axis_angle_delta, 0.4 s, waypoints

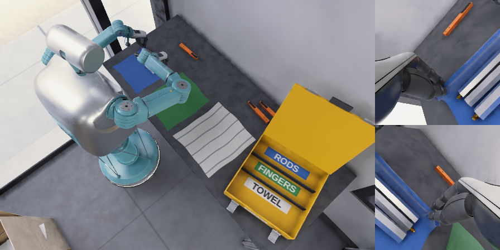R 503 -14 50, 0 0 -100, 100 -7 0, 0, tips 15 41 125, 22 51 126, 5 49 124. L 542 184 50, 0 0 -100, -95 30 0, 0, tips 15 -40 125, 22 -50 126, 6 -49 126. Base. Camera -86 -770 1339, 27 28 -92, 64 -77 -4

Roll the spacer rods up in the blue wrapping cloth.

right position: -1.9 0.5 0.7; rotation: -0.17 -0.01 -0.99 0.2; thumb: 0.4 3.1 -1.6; index: -0.4 -2.2 -1.1; middle: 0.0 -0.8 -0.5
left position: -1.7 0.2 0.7; rotation: 0.03 -0.09 -1.00 0.2; thumb: 0.4 -3.2 -1.6; index: -0.4 2.3 -1.2; middle: -0.1 1.0 -0.5
base: 0.0 0.0 0.0
